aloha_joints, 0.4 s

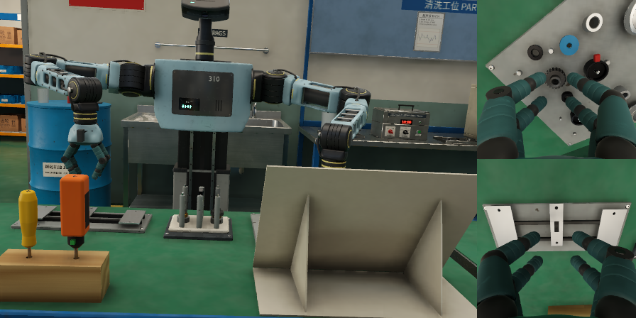R joints 109 76 -114 124 90 -82 -43, 389 -292 126, 0 0 -100, 0 100 0, 39, tips 18 -28 131, 19 27 131, -19 27 131, -19 -27 131. L joints 77 63 -90 91 -96 78 -95, 491 348 47, -1 -1 -100, -56 -83 1, 25, tips 18 21 131, 19 -21 131, -19 -21 131, -19 20 131. Torso joints 740. Base. Camera 1563 62 415, -98 4 -19, 4 100 5
[1.337, 1.099, -1.571, 1.588, -1.675, 1.366, -1.666, 0.22, 0.018, 0.021, 0.131, 0.019, -0.021, 0.131, -0.019, -0.021, 0.131, -0.019, 0.020, 0.131, 1.896, 1.325, -1.993, 2.167, 1.576, -1.436, -0.742, 0.35, 0.018, -0.028, 0.131, 0.019, 0.027, 0.131, -0.019, 0.027, 0.131, -0.019, -0.027, 0.131, 0.740, 0.000, 0.000, 0.000]

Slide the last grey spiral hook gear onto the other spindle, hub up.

[1.335, 1.095, -1.575, 1.582, -1.684, 1.362, -1.657, 0.22, 0.018, 0.021, 0.131, 0.019, -0.020, 0.131, -0.019, -0.021, 0.131, -0.019, 0.020, 0.131, 1.896, 1.325, -1.993, 2.167, 1.576, -1.436, -0.742, 0.35, 0.019, -0.028, 0.131, 0.019, 0.028, 0.131, -0.019, 0.028, 0.131, -0.019, -0.027, 0.131, 0.740, 0.000, 0.000, 0.000]
